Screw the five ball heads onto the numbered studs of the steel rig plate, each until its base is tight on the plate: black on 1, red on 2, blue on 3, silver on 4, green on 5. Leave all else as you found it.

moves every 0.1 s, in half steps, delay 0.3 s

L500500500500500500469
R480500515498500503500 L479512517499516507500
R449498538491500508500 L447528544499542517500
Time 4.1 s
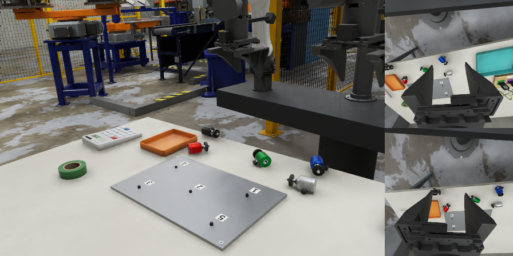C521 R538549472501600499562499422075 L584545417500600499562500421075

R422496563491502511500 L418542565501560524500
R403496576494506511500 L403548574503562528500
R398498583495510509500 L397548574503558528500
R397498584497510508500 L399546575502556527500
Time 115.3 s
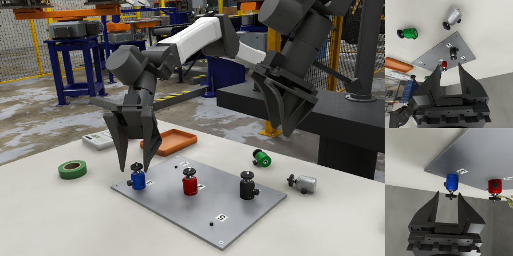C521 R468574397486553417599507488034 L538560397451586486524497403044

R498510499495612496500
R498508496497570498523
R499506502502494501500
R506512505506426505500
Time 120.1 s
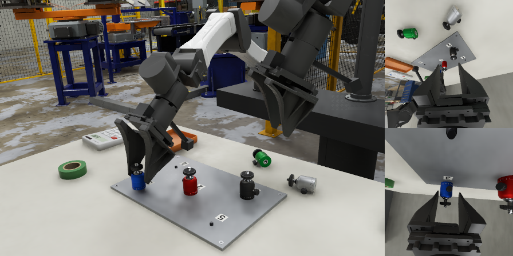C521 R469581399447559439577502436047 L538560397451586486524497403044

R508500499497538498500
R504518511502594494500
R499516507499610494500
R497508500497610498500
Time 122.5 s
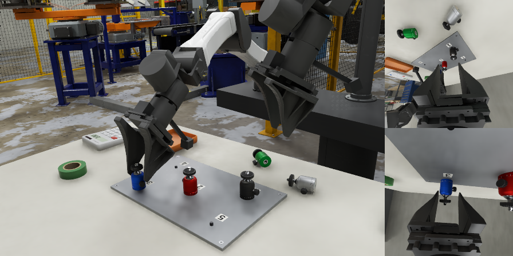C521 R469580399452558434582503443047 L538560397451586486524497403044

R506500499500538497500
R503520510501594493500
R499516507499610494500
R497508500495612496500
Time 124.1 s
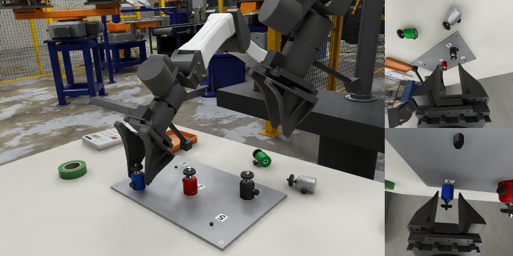C521 R469582400454559433583503445047 L538560397451586486524497403044

R504498498497546500500
R501518508501596496500
R496512502498610496500
R494502495494612498500
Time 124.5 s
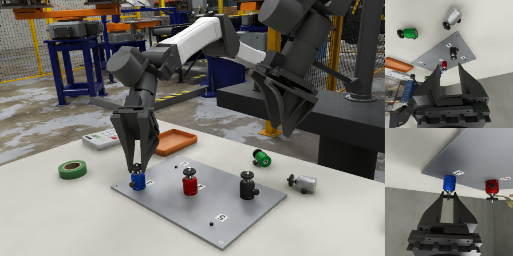C521 R469576398484556418599505484024 L538560397451586486524497403044

R493496489492600501523
R494502495498532503500
R496504505503454505500
R500508513509406507500
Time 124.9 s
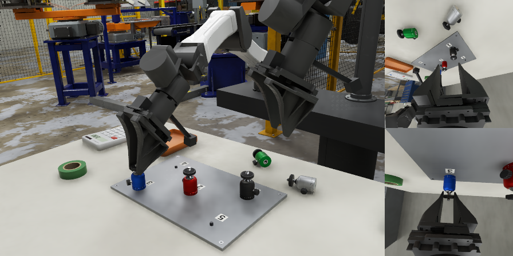C521 R468576399436557448563499422028 L538560397451586486524497403044

R491484508503394510500
R488472496497394510500
R491480493500400510461
R499484489498466506500
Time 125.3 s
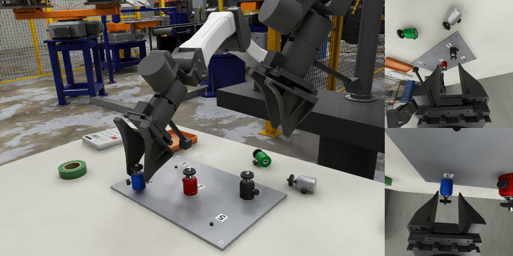C521 R469580399453557433583503445047 L538560397451586486524497403044

R507502501498546496500
R503518510501598493500
R498514506498610493500
R496506499495610496500
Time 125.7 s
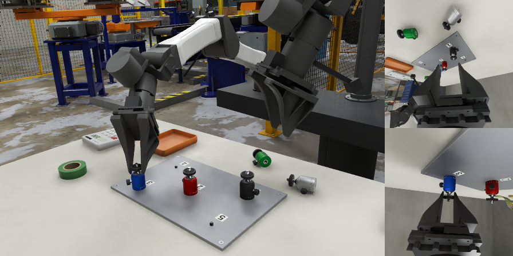C521 R469576397484555418599505485024 L538560397451586486524497403044

R495496493493600499523
R495500496498534503500
R496500505502454507500
R504504501505402509500
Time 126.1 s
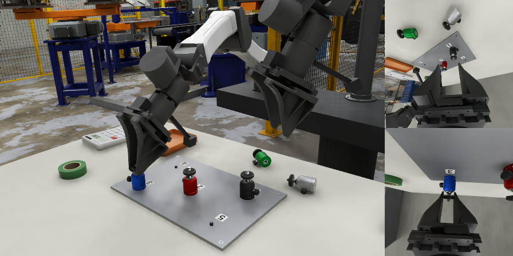C521 R468577399436557448563499423024 L538560397451586486524497403044

R502494494501390511500
R497486490498388512500
R493488492500400510461
R496492492498468506500
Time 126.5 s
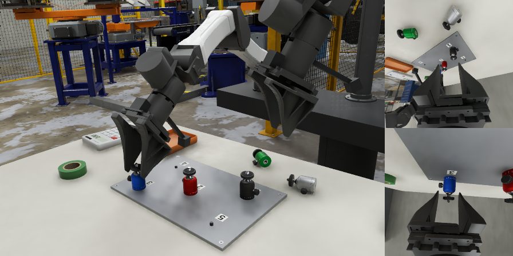C521 R468579399453557433583502444047 L538560397451586486524497403044

R505506504500546497500
R502524514503598492500
R499518507501610493500
R499510502497610495500
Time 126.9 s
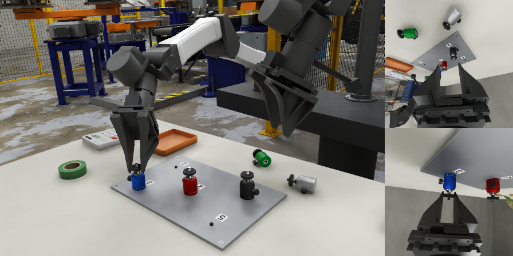C521 R469574396488553416599506490024 L538560397451586486524497403044

R498504496495598496523
R498506499500532500500
R501506506505454504500
R506514515511404506500
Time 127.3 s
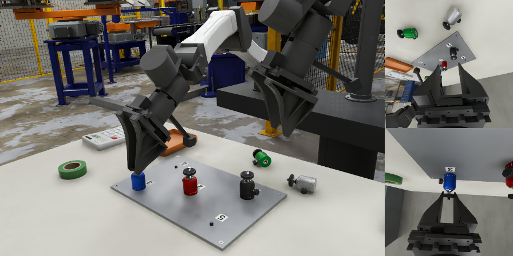C521 R468576398435555447563499422024 L538560397451586486524497403044

R495488509503394510500
R485468496496392512500
R487470490497402510461
R496478489496468505500
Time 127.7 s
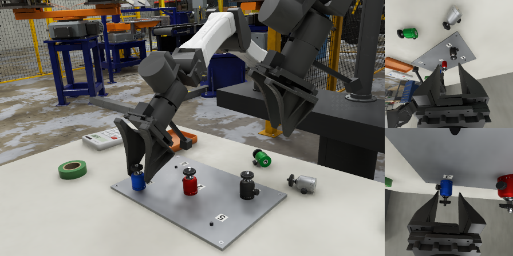C521 R469581399448558437578502438047 L538560397451586486524497403044

R506502502498548496500
R503522512503596492500
R499518507499610494500
R497510500497610498500
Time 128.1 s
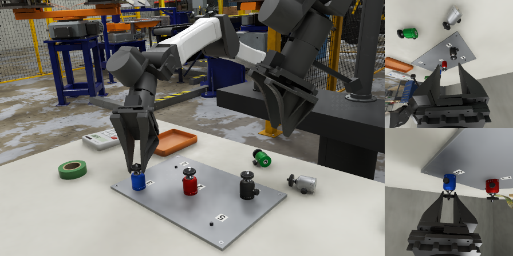C521 R469574397488554416599506490024 L538560397451586486524497403044

R497502495494606498500
R499508494498572499500
R504514498502532501500
hold
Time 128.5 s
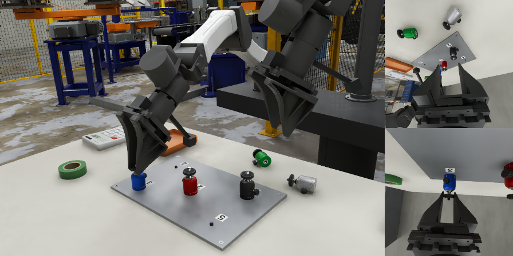C521 R468577398441556442570500429024 L538560397451586486524497403044

hold
R507534513513462500523
R508536522516424502500
R513530518513398506500
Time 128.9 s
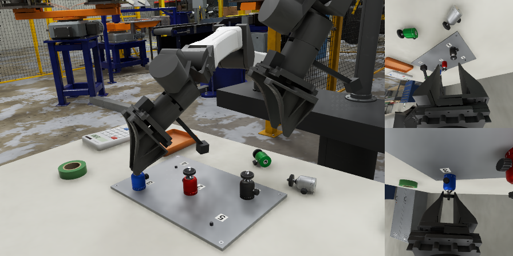C521 R467572397425553460544495410024 L538560397451586486524497403044

R504510511508394506500
R492486497501392508500
R484468485494398511461
R489464481491460508500
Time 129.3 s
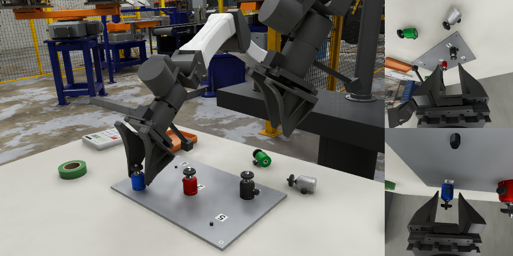C521 R469582400453559434582503443047 L538560397451586486524497403044

R504490495496538499500
R502512507499594494500
R497506500497612495500
R494498495492614497500
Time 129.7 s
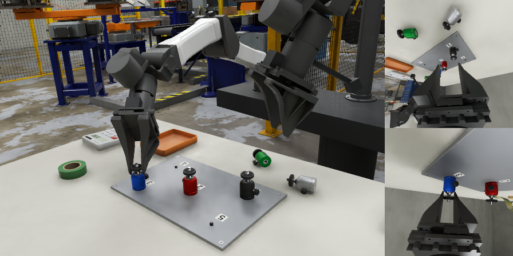C521 R469577398486556419599506486024 L538560397451586486524497403044

R492490488489606501523
R494494495493542502500
R496496502499460504500
R500504513508408506500
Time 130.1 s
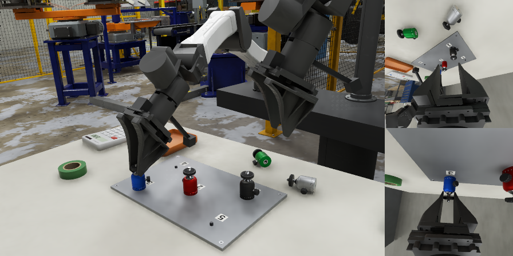C521 R469577399437557447565501424024 L538560397451586486524497403044

R491484508503394510500
R487474497498394512500
R492484494500398510461
R499486489498458503500
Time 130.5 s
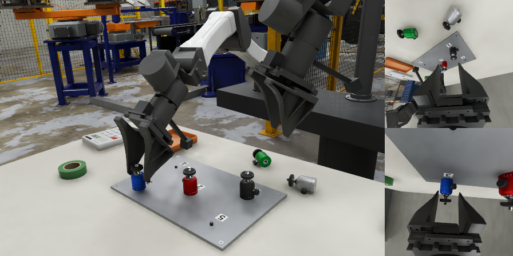C521 R469580399447557438577502436047 L538560397451586486524497403044

R508502499498540496500
R503518510501594493500
R498516506499612494500
R496508499495612496500
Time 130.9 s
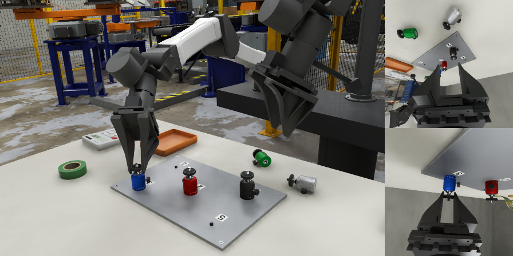C521 R469576397486555418599505487024 L538560397451586486524497403044

R495498493493606499523
R495500496498540503500
R498500503503460505500
R500508513509408505500
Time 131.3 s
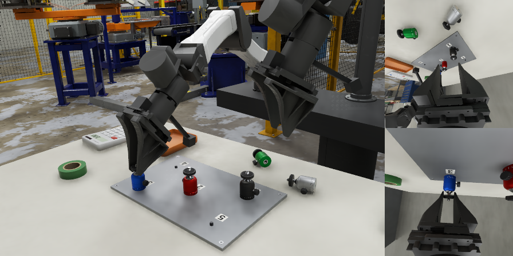C521 R469577399437556447564499423025 L538560397451586486524497403044

R491486508503396510500
R487472497498392512500
R489480491500398510461
R497480488496460505500
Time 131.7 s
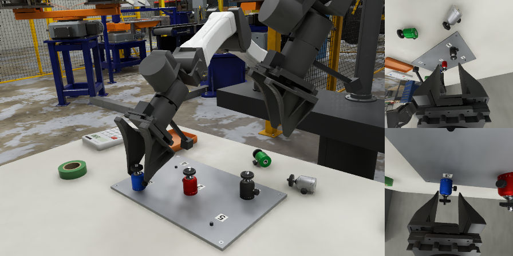C521 R469580399453557433583502444047 L538560397451586486524497403044

R508500499497540498500
R503520512502594494500
R499518507499610494500
R499512502497610495500
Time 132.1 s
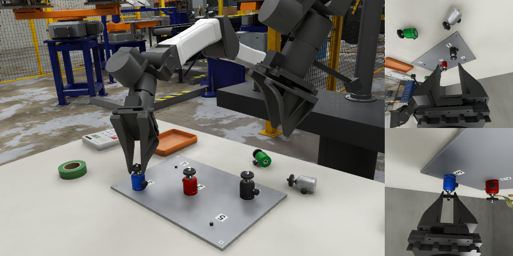C521 R469575397485554417599505486024 L538560397451586486524497403044

R497500495494602498523
R497502498499540502500
R499502504503462505500
R504514514511408506500
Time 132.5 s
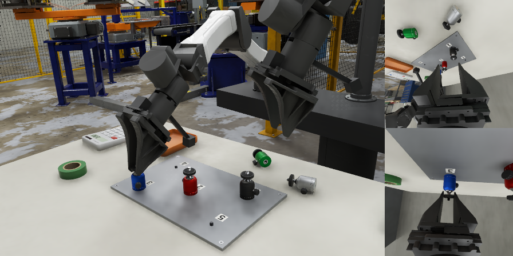C521 R468577398437556446564499424024 L538560397451586486524497403044

R493488509504392508500
R487468497497394510500
R489474491497398510461
R496480486497460508500
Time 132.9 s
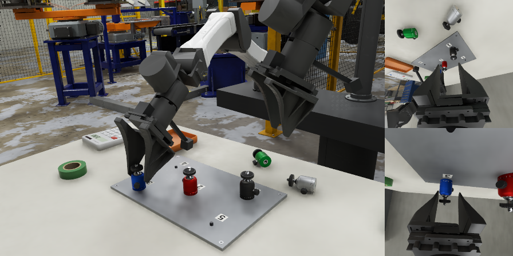C521 R469581399453558433583503444047 L538560397451586486524497403044

R506500499498540499500
R503518512502594494500
R499518507499610494500
R497510500497612495500
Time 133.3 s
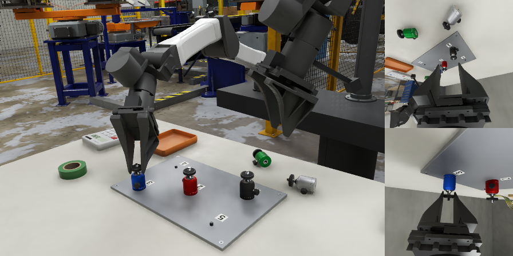C521 R469575397485554417599505486024 L538560397451586486524497403044

R495500493494608498500
R499508494496574499500
R504512498500534500500
R513522500506506499500
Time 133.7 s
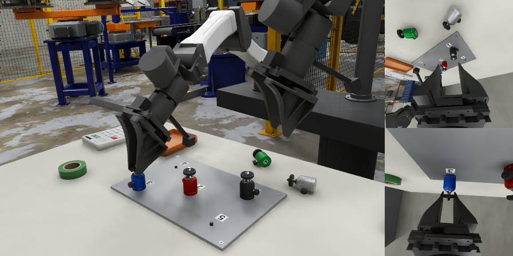C521 R468576398437556447564499423024 L538560397451586486524497403044

hold
hold
R509546517514462498523
R512552527520424501500
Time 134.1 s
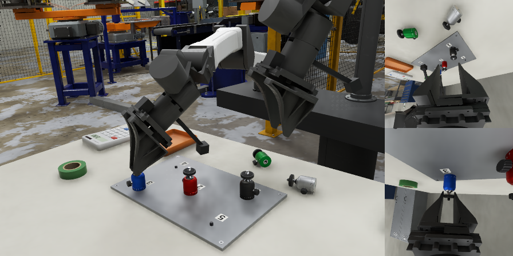C521 R467573397425553460544495410024 L538560397451586486524497403044

R515544520516394502500
R508530512510392503500
R497500498502392507500
R488474483494396508461
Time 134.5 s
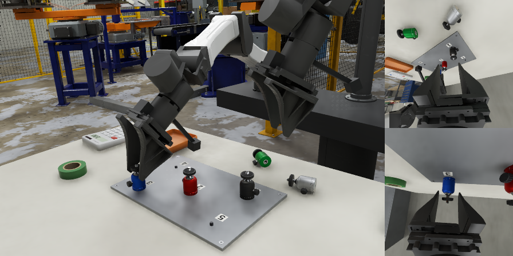C521 R468577399440556442570501429047 L538560397451586486524497403044

R489468481491458508500
R504486495496540502500
R503500505498594496500
R497492498494610498500
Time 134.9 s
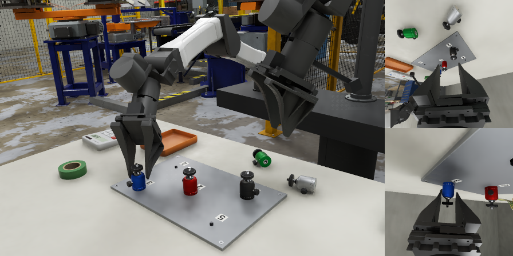C521 R469580399489558419599505491027 L538560397451586486524497403044

R492482491492610501500
R488474486489604504520
R489482491493544505500
R492484501498466506500
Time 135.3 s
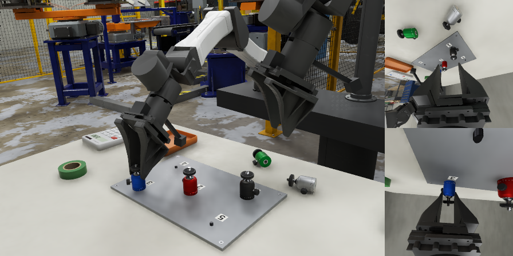C521 R470581400449560438578502438027 L538560397451586486524497403044

R497498510505412507500
R488478506500396510500
R484466495496394512500
R490478490498396509461
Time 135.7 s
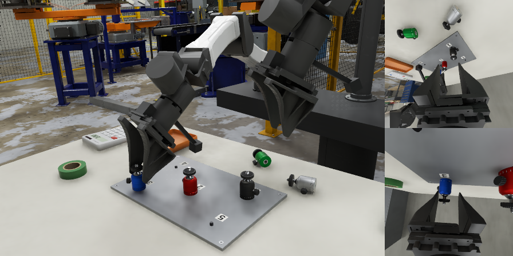C521 R469580398442558443571502430047 L538560397451586486524497403044

R497484488496460505500
R507500501497542498500
R503520512502598494500
R498522509501612493500
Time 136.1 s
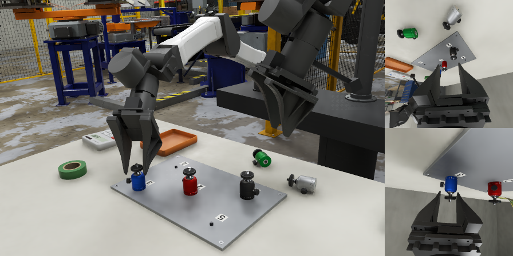C521 R468575397489555417599506491027 L538560397451586486524497403044

R499516504497586495500
R502508501496546499500
hold
R506518502
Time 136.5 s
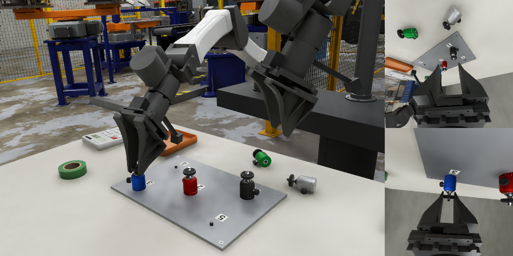C521 R469578398451557434581504442024 L538560397451586486524497403044

hold
R506518502500510497520 L502504501500502497500
L505514504497518485500
R505514504500506497500 L511528506495538468500
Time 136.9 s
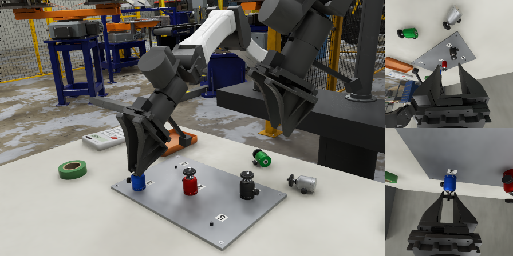C521 R468577398444556438576503435024 L538560397451586486524497403044

R508482509 L517544508493554454500
R516438518 L523556510494562447500
R511412544501504496500 L528566510492566443500
R501410570502504491500 L527572508492566443500
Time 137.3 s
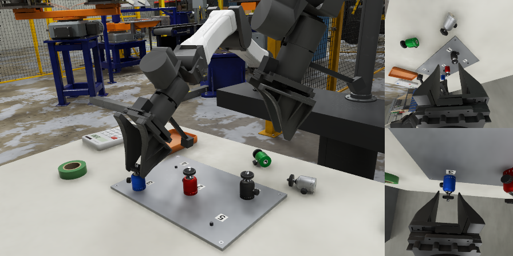C521 R469577398443556440574502432044 L539563397461592490507493401044

R498426593506504489500 L523572506494560449500
R493444612509504489500 L517566504496546461500
R495464629513504487500 L512546502497528475500
R496474633514504486500
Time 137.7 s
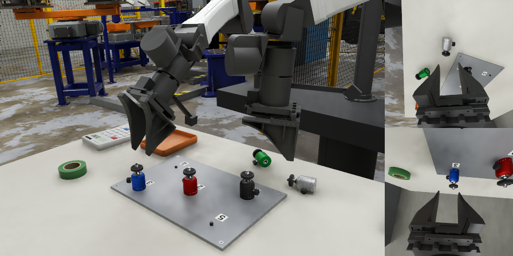C521 R470569407445561443573502432044 L544574399490599495467492406044

R500482635516504487500 L499510502
R502482635516502487500
R504480633514502486500
R503480631514504486500
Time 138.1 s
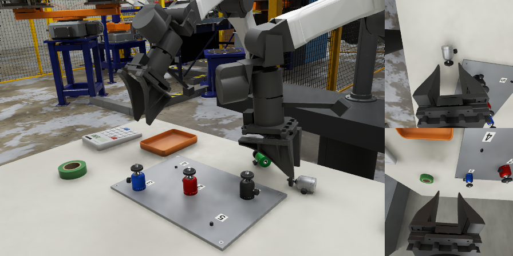C521 R469561432449570450571501429044 L546582399507600494447498415044

R505482619514504486500
R504486598513504487500
R504490562507502491500
R505494532
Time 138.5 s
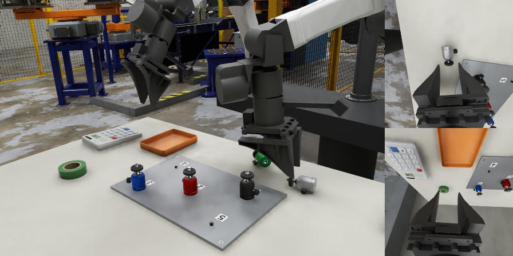C521 R468558458455579459568502427044 L546582399507600494447498415044

hold
hold
L499532502
L500556503
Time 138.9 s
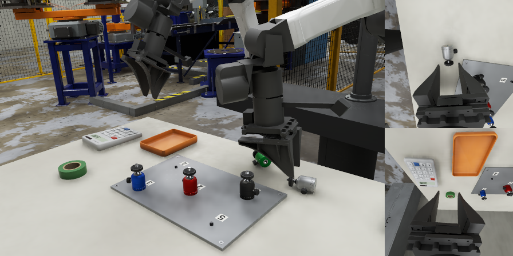C521 R468558468458583464567502426044 L546582399507600494447498415044

L506560502498502496500
L507544501
L504526501
hold
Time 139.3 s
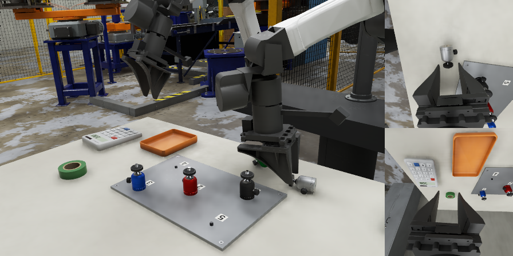C521 R468558468458584464567502426044 L546588399506600493447498415044

hold
L506514502500502497468
hold
hold
hold
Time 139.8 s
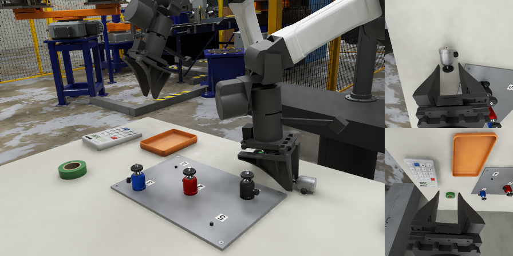C521 R468558468458584464567502426044 L546590399506600493447497415044

hold
hold
L493464515498492512500
L478422528495482529500
L457398548490466554500
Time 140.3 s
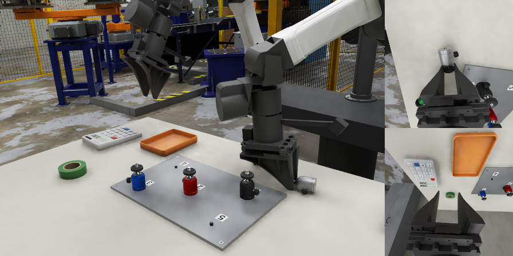C521 R468558468458584464567502426044 L546591399506600492447497415024

L436398561489454575500
L429418569488446585500
L434440570488444585500
L439462569488444582500
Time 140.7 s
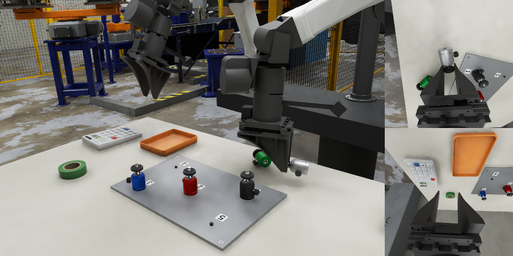C521 R468558468458584464567502426044 L541581405486598488464484408024

L444476570488444580500
L447492570486444578500
L446502567486444578500
L443512565486444581500
